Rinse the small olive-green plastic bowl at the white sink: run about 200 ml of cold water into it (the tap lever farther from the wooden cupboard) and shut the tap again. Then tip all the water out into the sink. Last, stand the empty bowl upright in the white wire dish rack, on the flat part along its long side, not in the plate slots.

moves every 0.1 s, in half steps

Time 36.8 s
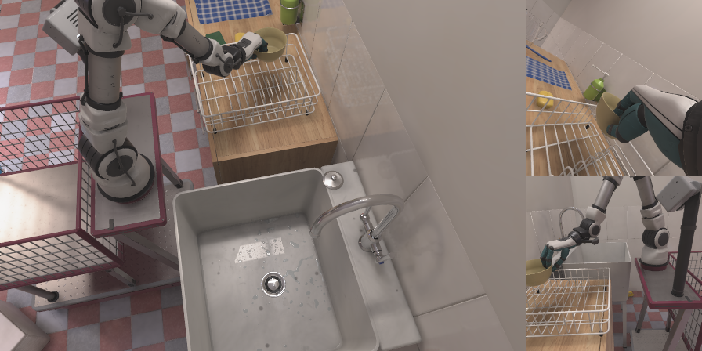C562 R496717485531587538544452576000t517541623i521555625m504554624r488555622e427609405

R475496566509490509500t499517493
R482496546505492506500t498516494i500489496
R490496525503496502500t499517492i499488495
R493498510t498516493i499489496
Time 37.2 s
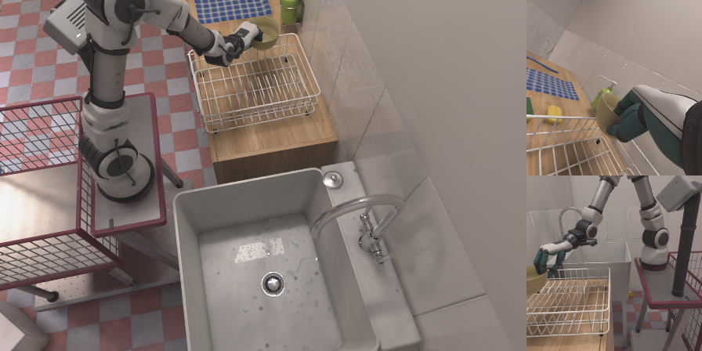C562 R492717496525587543542451576000t517541623i521555626m504554624r488555622e430611409

hold
hold
hold
hold
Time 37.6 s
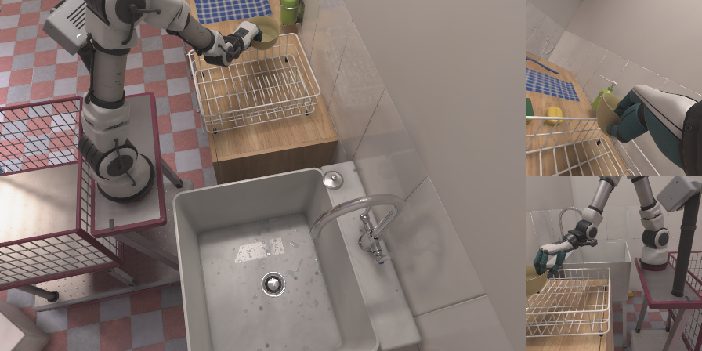C562 R492717496525587543542450576000t517541623i520556626m504554624r488555622e430611409

hold
hold
R501522496
R505548493498500499500
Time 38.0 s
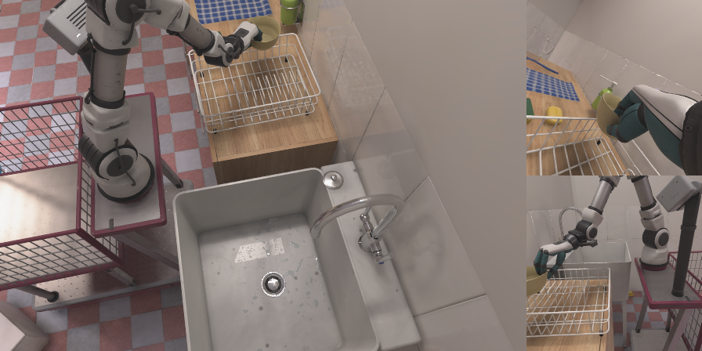C562 R492718495525587543542450576000t517541623i520556626m504554624r488555622e431611410

R506568492
R503574492498500499500
R502578494e545542551
R501576498
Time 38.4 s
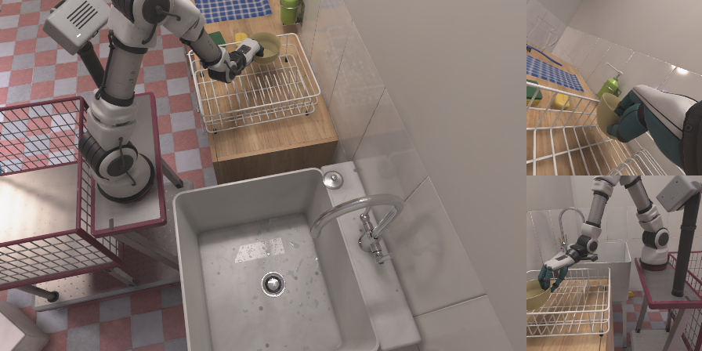C562 R494732494525587542542451577000t517541623i520556626m504554624r488555622e440619419

R499566502
R500554500
R497538500
R498530499
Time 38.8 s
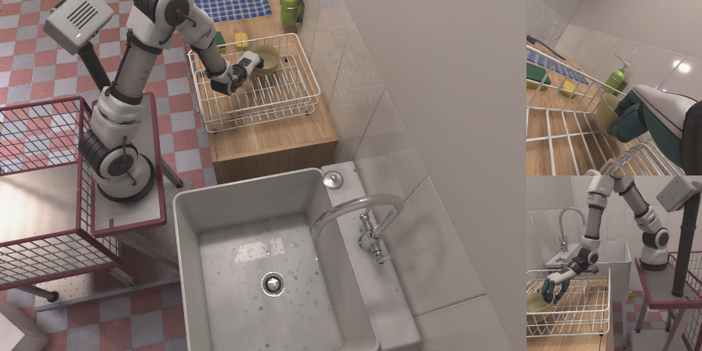C562 R494747494525587542542451577000t517541623i520556626m504554624r488555622e448627426

R498524499
R498518499
R497510500
hold
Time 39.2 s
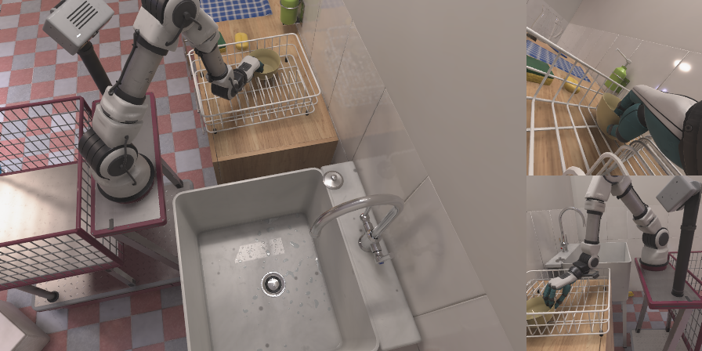C562 R494752494525587542542451577000t517541623i520556626m504554624r488555622e450630429

hold
hold
Rt499508497i500494498m500499499r500499500
R497498500t500501500i500499500m500499500r500499500
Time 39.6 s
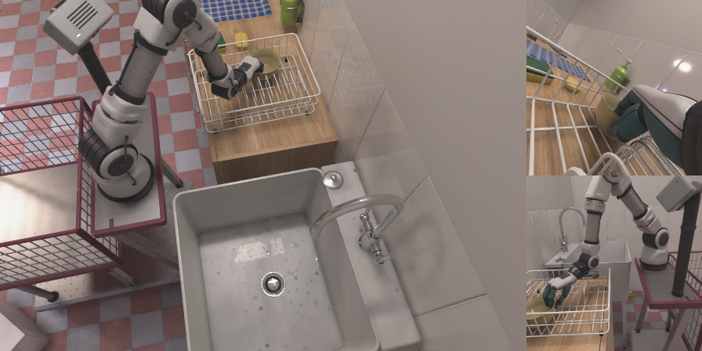C562 R494752494525587542542451577000t517541623i520556626m504554624r488555622e450630429

R497496500t500498500i500502500m500502500r500502500
R498496499t500496500i500504500m500504500r500505500
R498494496t499489500i500511499m500510500r500515501
R496490495t499496501i500503500m500503501r500504500
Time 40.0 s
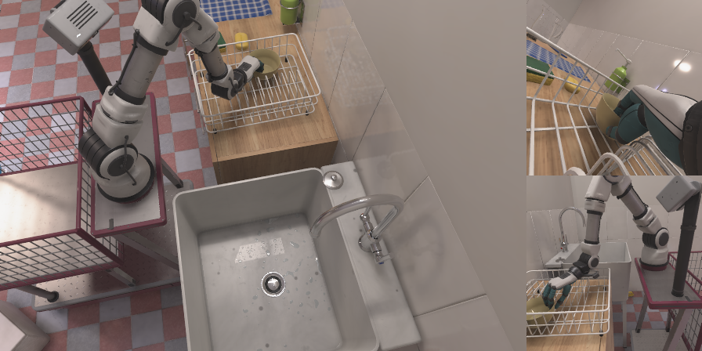C562 R494751494525587542542451577008t517536623i520561626m504559624r488560623e450630429

R493470490t499491501i500508500m500508501r500508499
R487448481t498491501m500506501
R487432481t498489500i501505499m500508500r500506499
R487422484t499493500m500504500
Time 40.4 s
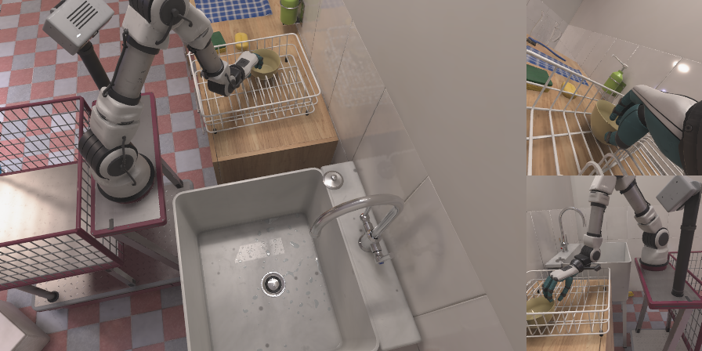C562 R492742491525587542542451577026t515526624i520568626m504567625r488568622e444623422

R489408487t500496500i501503500m500504500r500504500
R491398489t500496500i500505500m500505500r500505500
R494396491t500497500
R496390492t500496500i500505500m501505500r500504500
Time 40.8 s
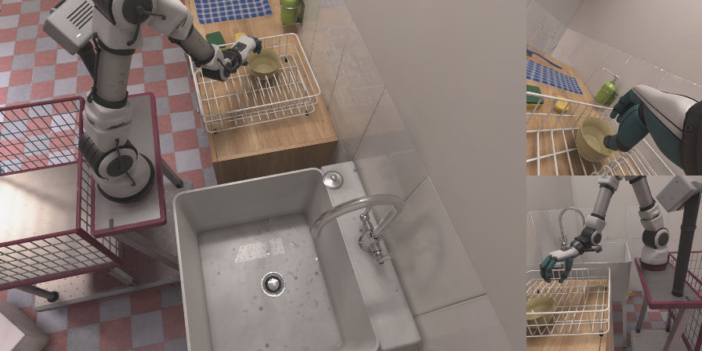C562 R490722488525587542542451577037t515521624i521572625m503573625r488573622e431611408

R493396493
R493404493t500497500i500503500m500503500r500503500
R495424497
R495444497
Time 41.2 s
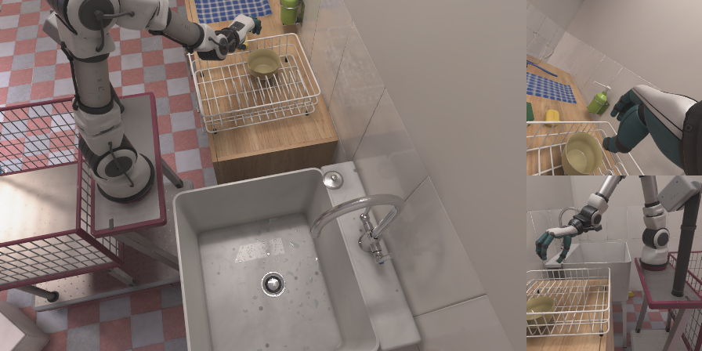C562 R490703487525587542542451577043t515518624i521576625m504576625r488577622e418605396

R497468498
hold
hold
hold
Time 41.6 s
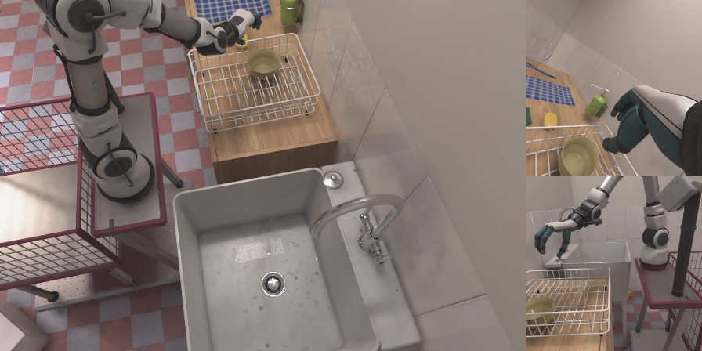C562 R489699487525587542542451577044t515517624i521576625m504577625r488577622e416604394

hold
hold
R496498502
hold
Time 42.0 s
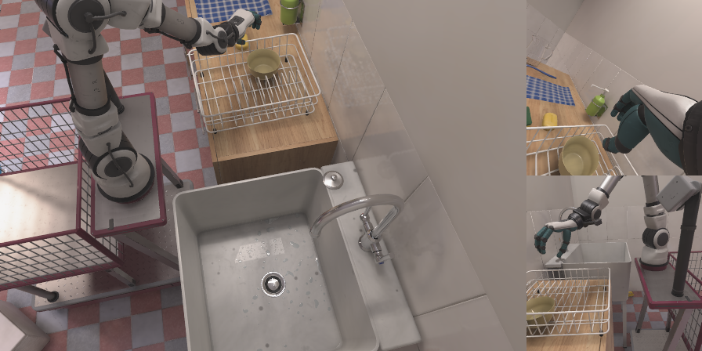C562 R489699487525587542542451577044t515517624i521576625m504577625r488577622e416604394

hold
hold
hold
hold
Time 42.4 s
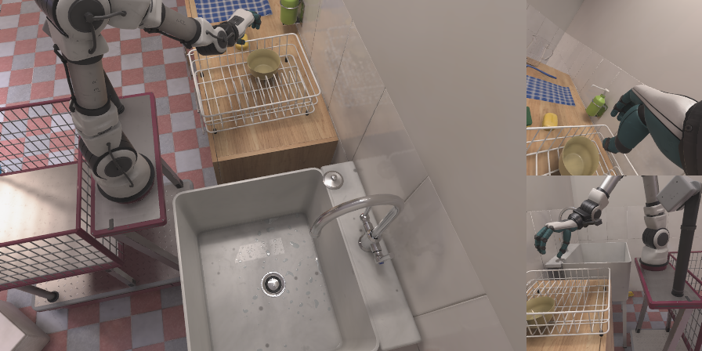C562 R489699487525587542542451577044t515517624i521576625m504577625r488577622e416604394

hold
hold
hold
hold
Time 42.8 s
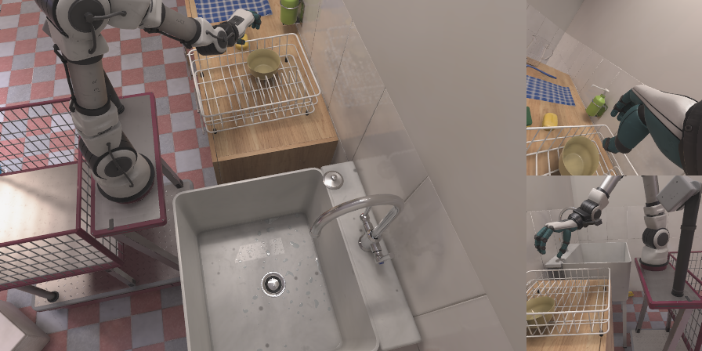C562 R489699487525587542542451577044t515517624i521576625m504577625r488577622e416604394

hold
hold
hold
hold
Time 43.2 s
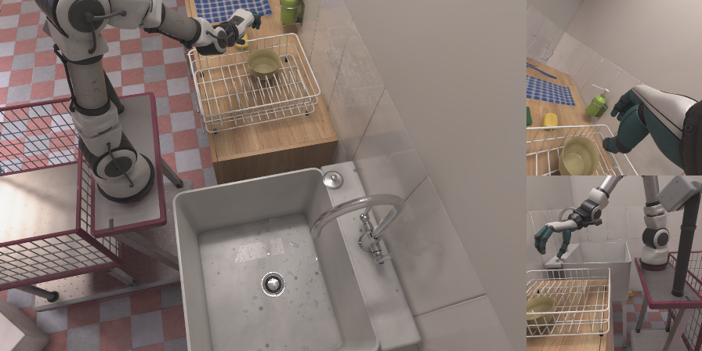C562 R489699487525587542542451577044t515517624i521576625m504577625r488577622e416604394

hold
hold
hold
hold
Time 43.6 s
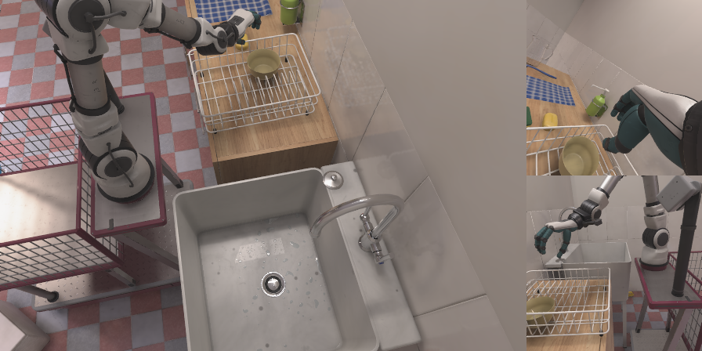C562 R489699487525587542542451577044t515517624i521576625m504577625r488577622e416604394

done
